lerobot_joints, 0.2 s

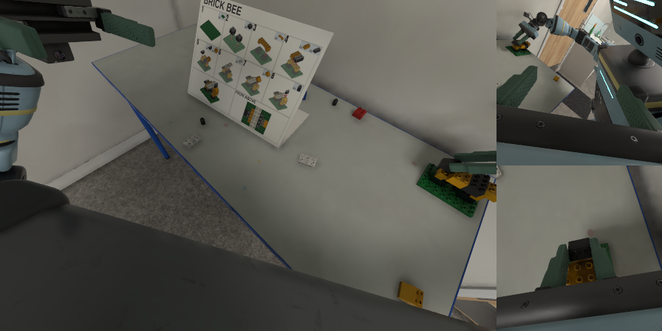R joints 109 74 -82 86 -58 58 -59, 575 -407 83, 34 57 -74, 86 -51 0, 30. L joints 68 52 2 118 -36 78 -18, 377 223 361, -16 -98 -7, -94 13 33, 110. Torso joints 314. Base. Camera 210 18 450, 52 14 -84, 26 -97 0
{"right_j1.pos": 109.1, "right_j2.pos": 73.6, "right_j3.pos": -82.4, "right_j4.pos": 86.1, "right_j5.pos": -58.3, "right_j6.pos": 57.6, "right_j7.pos": -59.3, "right_grip.pos": 28, "left_j1.pos": 68.1, "left_j2.pos": 51.9, "left_j3.pos": 1.7, "left_j4.pos": 117.8, "left_j5.pos": -35.9, "left_j6.pos": 78.2, "left_j7.pos": -18.4, "left_grip.pos": 100, "t1.pos": 314.1, "forward.pos": 0.0, "left.pos": 0.0, "turn_left.pos": 0.0}

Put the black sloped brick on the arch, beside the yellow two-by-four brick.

{"right_j1.pos": 108.9, "right_j2.pos": 73.8, "right_j3.pos": -82.3, "right_j4.pos": 86.1, "right_j5.pos": -58.2, "right_j6.pos": 57.6, "right_j7.pos": -59.5, "right_grip.pos": 0, "left_j1.pos": 68.1, "left_j2.pos": 51.9, "left_j3.pos": 1.7, "left_j4.pos": 117.8, "left_j5.pos": -35.9, "left_j6.pos": 78.2, "left_j7.pos": -18.4, "left_grip.pos": 100, "t1.pos": 314.1, "forward.pos": -0.1, "left.pos": 0.3, "turn_left.pos": 0.0}
